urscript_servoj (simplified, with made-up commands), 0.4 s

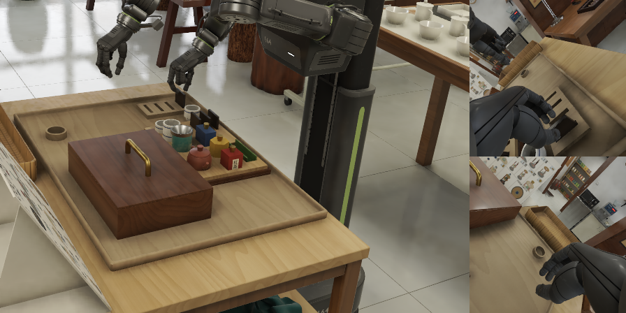R joints 117 29 -121 100 74 -51 70, 583 -80 950, 0 1 -100, 98 17 0, 13, tips 12 26 105, 20 52 106, 5 52 105, -8 33 55, -17 33 50. L joints 108 -5 -113 116 63 -81 127, 374 -102 870, 0 0 -100, -100 1 0, 16, tips 12 -25 105, 20 -54 106, 5 -53 106, -9 -34 55, -18 -33 50. Torso joints 643. Base. Camera 1219 1521 1614, -48 -75 -46, -86 50 9
right: servoj([2.0425, 0.5071, -2.1191, 1.7463, 1.3000, -0.8820, 1.2171])
right: rq_move(215)
right: set_thumb([0.012, 0.026, 0.105])
right: set_index([0.020, 0.052, 0.106])
right: set_middle([0.005, 0.052, 0.105])
right: set_ring([-0.008, 0.033, 0.055])
right: set_little([-0.017, 0.033, 0.050])
left: servoj([1.8884, -0.0946, -1.9668, 2.0298, 1.1045, -1.4066, 2.2169])
left: rq_move(204)
left: set_thumb([0.012, -0.025, 0.105])
left: set_index([0.020, -0.054, 0.106])
left: set_middle([0.005, -0.053, 0.106])
left: set_ring([-0.009, -0.034, 0.055])
left: set_little([-0.018, -0.033, 0.050])
set_torso([0.643])
set_base([0.000, 0.000, 0.0000])

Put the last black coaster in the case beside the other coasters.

right: rq_move(216)
right: set_thumb([0.012, 0.027, 0.105])
left: servoj([1.8611, -0.1080, -1.9927, 2.0197, 1.0736, -1.4015, 2.2342])
left: rq_move(244)
left: set_thumb([0.012, -0.031, 0.105])
left: set_index([0.020, -0.048, 0.106])
left: set_middle([0.005, -0.047, 0.106])
left: set_ring([-0.009, -0.033, 0.055])
set_base([0.000, 0.000, 0.0001])
